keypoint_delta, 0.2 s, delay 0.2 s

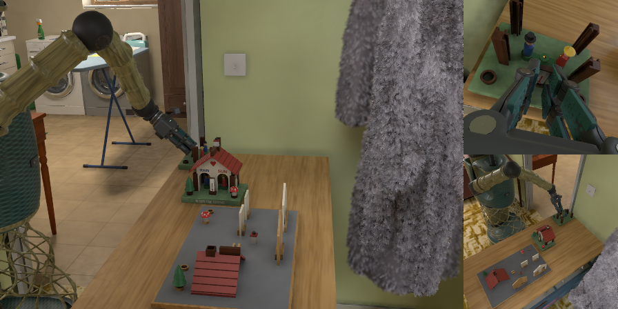R -177 609 1847, 73 68 -12, -16 0 -99, 15. Camera 1469, -1 33 94, 100 2 0

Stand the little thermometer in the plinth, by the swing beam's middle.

R500501500502500510499500490
